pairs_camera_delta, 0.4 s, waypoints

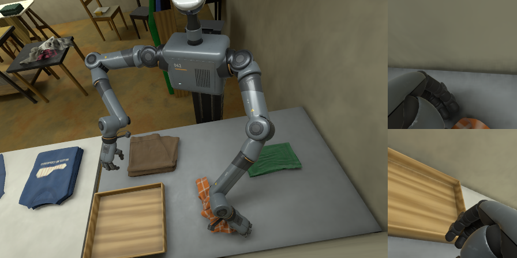R -385 171 903, 11 54 83, -35 81 -48, 34, tips 17 21 124, 26 72 125, 6 72 124, -15 72 121. L 207 475 844, 10 56 82, -86 -36 35, 34, tips 17 -21 123, 26 -72 125, 6 -72 124, -15 -72 121. Base. Camera 999, -10 -56 -82

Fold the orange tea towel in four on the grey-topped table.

R: position x=+0 y=+0 z=+0 grip=-1 thumb thumb_x=+0 thumb_y=+0 thumb_z=-1 index index_x=+0 index_y=+0 index_z=+0 middle middle_x=+0 middle_y=+0 middle_z=+0 ring ring_x=+0 ring_y=+0 ring_z=+0 | L: position x=+1 y=+2 z=+4 grip=-1 thumb thumb_x=+0 thumb_y=+0 thumb_z=+0 index index_x=+0 index_y=+0 index_z=+0 middle middle_x=+0 middle_y=+0 middle_z=+0 ring ring_x=+0 ring_y=+0 ring_z=+0
